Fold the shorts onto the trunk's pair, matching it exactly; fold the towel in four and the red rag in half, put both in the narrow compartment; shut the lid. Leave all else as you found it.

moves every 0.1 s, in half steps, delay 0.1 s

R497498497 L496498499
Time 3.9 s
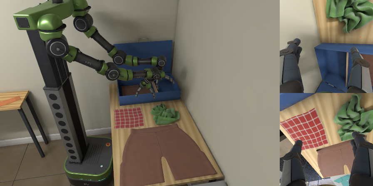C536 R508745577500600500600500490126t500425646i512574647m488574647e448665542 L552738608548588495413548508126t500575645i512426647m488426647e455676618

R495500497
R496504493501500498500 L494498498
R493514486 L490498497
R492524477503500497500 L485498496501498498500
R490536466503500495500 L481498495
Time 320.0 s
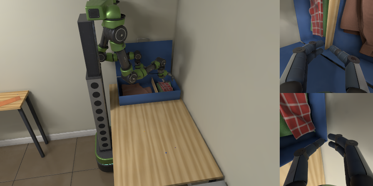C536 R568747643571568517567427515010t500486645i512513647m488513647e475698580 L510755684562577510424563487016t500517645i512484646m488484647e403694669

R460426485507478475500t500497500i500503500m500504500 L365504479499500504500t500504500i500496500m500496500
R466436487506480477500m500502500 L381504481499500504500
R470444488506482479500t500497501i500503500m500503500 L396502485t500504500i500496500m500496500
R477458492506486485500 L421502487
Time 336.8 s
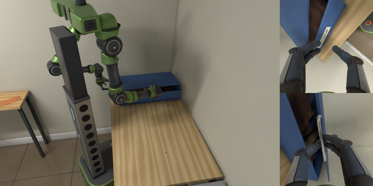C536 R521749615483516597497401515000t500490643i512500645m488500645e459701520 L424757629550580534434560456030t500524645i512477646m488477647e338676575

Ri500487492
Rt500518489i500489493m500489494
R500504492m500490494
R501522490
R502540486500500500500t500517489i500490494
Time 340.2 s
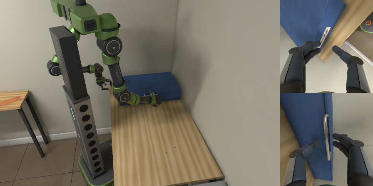C536 R522769612483515597498401515032t500475645i512524647m488524647e466700524 L424757629550580534434560456030t500524645i512477646m488477647e338676575

R507488442t500496500i500504500m500504500
R505482433498504499500
R500476428496506499500t500496500i500504500m500504500
R492470419494512500500t500496500i500505500m500505500
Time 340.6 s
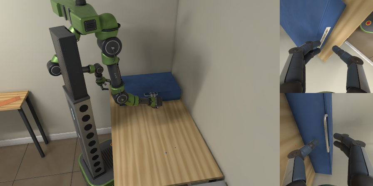C536 R523767603484515598497401515039t500471645i512527647m488527647e463701521 L424757629550580534434560456030t500524645i512477646m488477647e338676575

R485464415492516500500t500496500
R481460416490520499500t500494500i500506500m500506500
R477460422490522499500t500496500i500504500m500504500
R479466437490518499500t500494500i500506500m500506500
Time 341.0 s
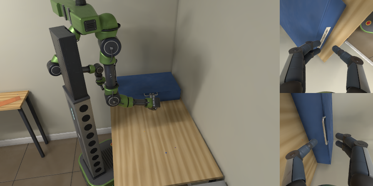C536 R521761589494521598499402521051t500465645i512534647m488533647e447701515 L424756629550580534434560456030t500524645i512477646m488477647e338676575

R484474452494514498500
R491484473496508499500
hold
hold
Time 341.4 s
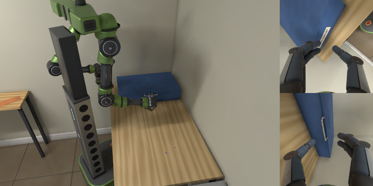C536 R519758583500524597500403524059t500461645i512537647m488537647e440700514 L424756629550580534434560456030t500524645i512477646m488477647e338676575

hold
hold
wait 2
R499502502
R501502502
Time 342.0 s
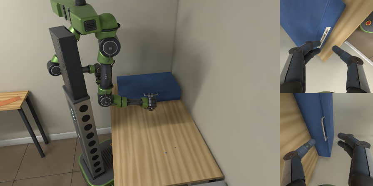C536 R519757583501524597500403524059t500461645i512538647m488538647e439700514 L424756629550580534434560456030t500524645i512477646m488477647e338676575

hold
hold
hold
hold
